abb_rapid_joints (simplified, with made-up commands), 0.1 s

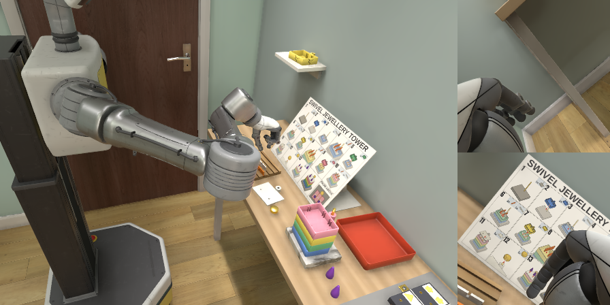R joints 68 63 -78 128 36 -73 87, 625 -171 961, 10 1 -99, 99 6 10, 6, tips 16 33 134, 17 65 135, 7 47 80, -11 44 72. L joints -50 11 -12 134 0 -40 0, 246 310 668, 13 5 -99, -99 5 -13, 104, tips 9 10 133, 25 -112 135, 7 -113 135, -11 -113 131. Torso joints 694. Base. Camera 182 -943 1550, 30 76 -58, 94 -33 6
T_ROB_R: MoveAbsJ [68.4,63.3,-77.6,128.5,35.5,-73.0,87.4], v10, fine, tool0;
T_ROB_R: g_MoveTo 6.3;
T_ROB_R: Set_thumb [15.7,33.5,134.1];
T_ROB_R: Set_index [16.9,65.3,135.4];
T_ROB_R: Set_middle [6.5,46.6,79.9];
T_ROB_R: Set_ring [-10.7,43.5,71.9];
T_ROB_L: MoveAbsJ [-49.9,10.6,-11.9,133.8,0.4,-39.7,0.3], v10, fine, tool0;
T_ROB_L: g_MoveTo 103.7;
T_ROB_L: Set_thumb [8.8,9.9,133.1];
T_ROB_L: Set_index [24.9,-112.5,134.8];
T_ROB_L: Set_middle [6.5,-112.6,135.3];
T_ROB_L: Set_ring [-11.4,-113.2,131.3];
Set_torso [693.9];
Set_base [0.0,0.0,0.0];

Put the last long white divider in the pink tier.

T_ROB_R: MoveAbsJ [66.9,57.4,-80.1,123.6,30.2,-72.1,88.4], v300, fine, tool0;
T_ROB_R: g_MoveTo 0.0;
T_ROB_R: Set_thumb [16.8,43.1,131.7];
T_ROB_R: Set_index [18.4,55.4,132.9];
T_ROB_R: Set_middle [6.5,47.1,78.3];
T_ROB_R: Set_ring [-10.7,43.5,69.9];
T_ROB_L: MoveAbsJ [-49.9,10.6,-11.9,133.9,0.5,-39.8,0.3], v10, fine, tool0;
